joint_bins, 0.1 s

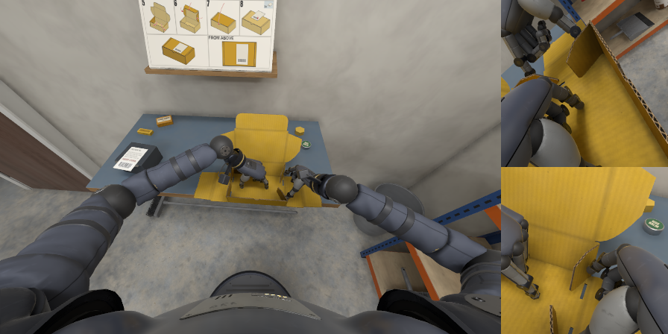R joints 23 53 -48 126 26 -56 79, 462 -133 897, 6 49 -87, 99 -10 1, 62, tips 11 -6 124, 14 98 125, 6 44 74, -10 40 66, -22 39 59. L joints 51 24 -66 91 78 -65 -39, 473 -17 866, 0 -1 -100, 4 100 -1, 56, tips 16 2 125, 15 -94 126, 6 -44 66, -10 -42 59, -21 -40 53. Torso joints 728. Base. Head 0 52. Camera 122 -1 1433, 62 0 -79, 0 -100 0

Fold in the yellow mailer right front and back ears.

133 119 122 126 122 122 132 158 128 128 128 128 128 128 128 128 128 128 128 128 128 128 128 128 128 128 128 128 128 128 153 128 129 128 128 128 128 128 128 129 128 128 128 128 129 129 128 128 128 128 128 128
